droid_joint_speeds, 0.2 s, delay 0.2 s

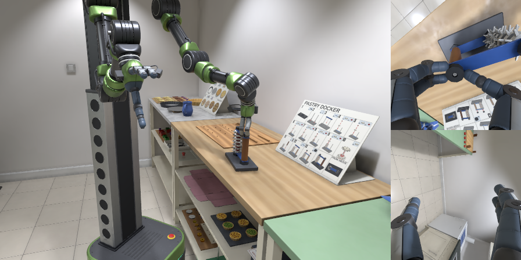R joints 35 9 121 0 -106 -1, 534 -537 374, 73 -50 -45, 38 -25 89, 126, tips 0 -75 146, 12 74 147, -12 74 147. L joints -25 40 43 -33 -105 -58, 618 28 149, 0 0 -100, -15 99 0, 23, tips 0 21 130, 12 -19 131, -12 -19 131. Torso joints 824. Base. Camera 966 -1069 482, -46 85 -26, 88 48 1

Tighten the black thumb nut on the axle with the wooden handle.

[0.00, 0.00, -0.01, 0.00, 0.00, 0.00, 0.00, 0.000, 0.000, 0.000, 0.000, 0.000, 0.000, 0.000, 0.000, 0.000, 0.05, -0.45, 0.72, 0.26, 1.10, -1.84, 0.95, 0.000, -0.031, -0.022, 0.000, 0.018, -0.012, 0.000, 0.018, -0.013, 0.000, 0.000, 0.000, 0.00]
